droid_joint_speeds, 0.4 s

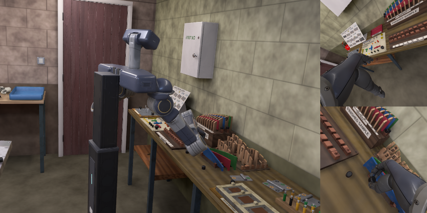R joints 6 45 -66 84 12 -78 51, 518 52 82, 1 0 -100, 98 21 1, 14, tips 14 33 125, 24 62 125, 6 62 126, -10 43 56, -22 42 51. L joints 107 59 -29 91 66 -109 -28, 221 611 289, -1 0 -100, -97 -26 1, 96, tips 15 12 123, 21 -106 124, 4 -106 125, -13 -107 122, -28 -104 102. Torso joints 671. Base. Camera -587 -1375 710, 49 85 -22, 87 -48 7

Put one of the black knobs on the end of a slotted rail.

[-1.05, 0.38, 0.28, -0.90, -0.13, -0.16, 0.78, 1.00, 0.004, 0.009, -0.002, 0.000, 0.000, 0.000, -0.001, -0.003, 0.000, 0.000, 0.000, 0.000, 0.000, 0.000, 0.000, 0.00, 0.00, 0.00, 0.00, 0.00, 0.00, 0.00, 0.00, 0.000, 0.000, 0.000, 0.000, 0.000, 0.000, 0.000, 0.000, 0.000, 0.000, 0.000, 0.000, 0.000, 0.000, 0.000, -0.001, 0.000, 0.000, 0.000]
